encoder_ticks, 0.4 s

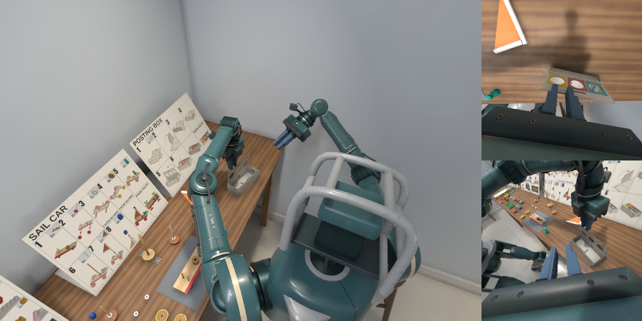R joints 78 28 -43 64 114 -98 -56, 542 -104 1021, -16 82 -55, 98 17 -4, 16. L joints 101 3 -101 39 -74 93 -110, 606 66 896, -3 -2 -100, 56 -83 0, 16. Torso joints 260. Base. Camera -194 277 1730, 68 -21 -70, -29 -96 0
2938,2366,1559,2779,3349,937,1414,16,3194,2087,901,2497,1211,3100,793,16,260,0,0,2048

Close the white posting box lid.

2938,2365,1559,2776,3349,937,1413,16,3187,2126,906,2629,1218,3070,882,16,259,0,0,2048
